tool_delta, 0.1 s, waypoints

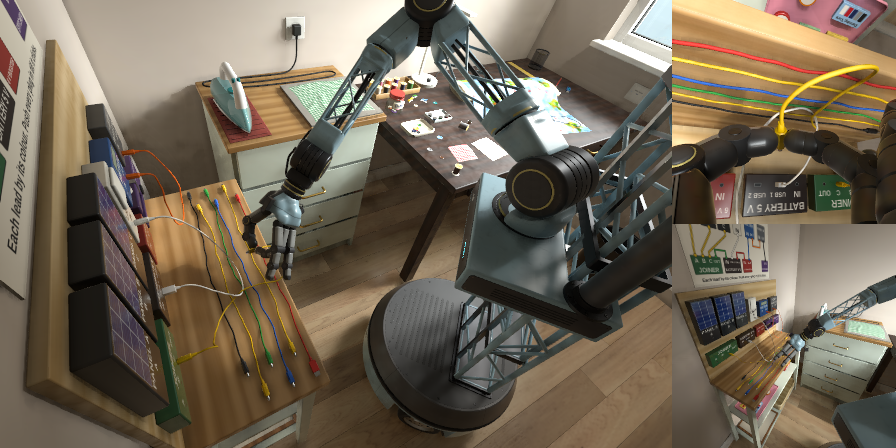R -141 714 518, -47 71 -52, 72 -2 -69, 4, tips 0 -18 158, 30 104 173, 0 10 160, -30 95 176. Base. Camera 1519, 8 75 66, 99 -10 0

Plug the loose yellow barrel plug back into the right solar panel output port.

R447513473516506493496t500508495i500504497m500486492r500500500 B500500500
